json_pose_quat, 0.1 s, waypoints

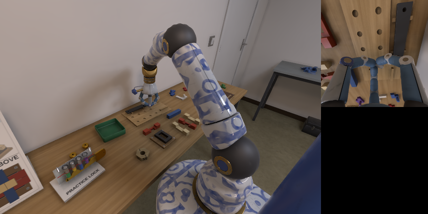R 582 -119 49, -1 0 -100, 84 -54 -1, 5, tips 0 -5 131, 12 6 132, -11 5 132. Base. Camera -22 335 529, 63 -56 -54, -64 -77 5
{"arm": {"position": [0.582, -0.119, 0.049], "rotation": [0.003, -0.877, -0.480, 0.006], "gripper": 0.005, "thumb": [0.000, -0.005, 0.131], "index": [0.012, 0.006, 0.132], "middle": [-0.011, 0.005, 0.132]}, "base": [0.000, 0.000, 0.000]}

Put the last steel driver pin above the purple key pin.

{"arm": {"position": [0.581, -0.112, 0.064], "rotation": [0.003, -0.879, -0.477, 0.007], "gripper": 0.000, "thumb": [0.000, -0.005, 0.130], "index": [0.009, 0.005, 0.129], "middle": [-0.008, 0.004, 0.129]}}
